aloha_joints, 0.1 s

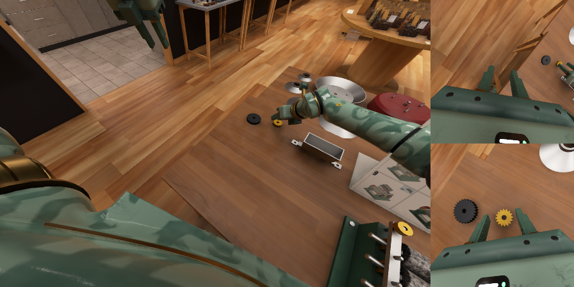R joints 88 16 -97 64 -124 52 14, 686 -53 868, 49 28 -82, 48 -88 -1, 56. L joints 146 62 -120 100 132 -100 75, 522 372 1148, 34 0 -94, 18 -98 6, 35. Torso joints 294. Base. Camera 150 29 1319, 53 23 -82, 40 -92 0
[2.552, 1.090, -2.089, 1.747, 2.297, -1.740, 1.310, 0.32, 1.535, 0.288, -1.691, 1.119, -2.170, 0.903, 0.251, 0.51, 0.294, 0.000, 0.000, 0.000]

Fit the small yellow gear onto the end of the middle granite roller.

[2.552, 1.090, -2.089, 1.747, 2.297, -1.741, 1.311, 0.32, 1.488, 0.254, -1.687, 1.047, -2.170, 0.858, 0.236, 0.51, 0.294, 0.000, 0.000, 0.000]
